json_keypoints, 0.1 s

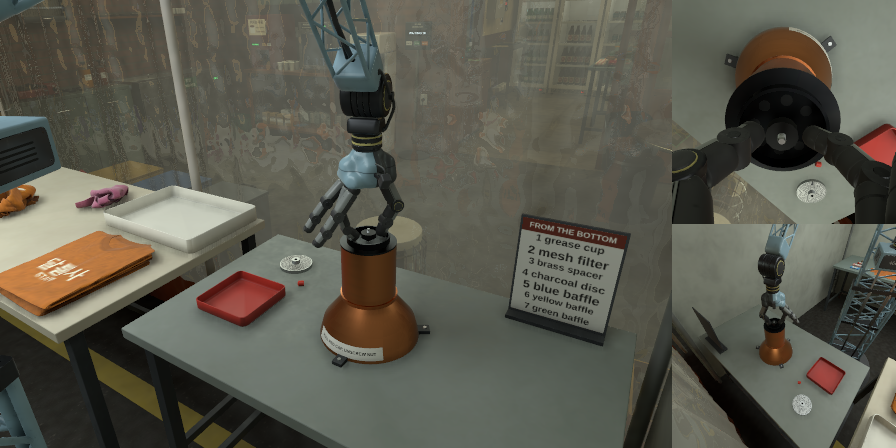R 486 -537 265, 1 0 -100, -46 89 0, 36, tips 0 -31 176, 30 113 167, 0 28 178, -30 120 161. Camera -402 -689 693, 88 22 -42, 22 -97 -3
{"arm": {"points": [484.6, -537.0, 385.4, 498.6, -561.6, 265.5, 472.6, -512.2, 265.3], "thumb": [0.0, -30.9, 176.2], "index": [30.3, 113.2, 166.6], "middle": [0.0, 28.2, 178.0], "ring": [-30.3, 119.8, 160.9]}}

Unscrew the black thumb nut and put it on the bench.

{"arm": {"points": [485.4, -537.5, 387.2, 487.9, -565.7, 267.3, 484.8, -510.0, 267.1], "thumb": [0.0, -30.6, 176.1], "index": [30.3, 125.2, 156.6], "middle": [0.0, 28.4, 177.9], "ring": [-30.3, 123.8, 156.9]}}
